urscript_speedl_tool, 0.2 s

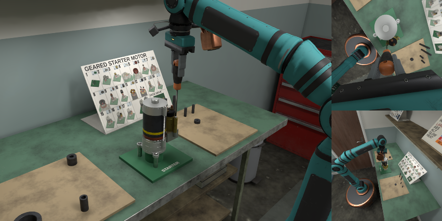R 51 312 943, 1 100 0, -47 1 88, 31. Base. Camera 654, 2 44 90, 100 -4 0

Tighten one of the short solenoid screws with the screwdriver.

speedl(in_tool([-0.003, -0.004, -0.001, 0.01, 0.00, -2.05]), a=5)
rq_move(205)
set_base([0.000, 0.000, 0.00])
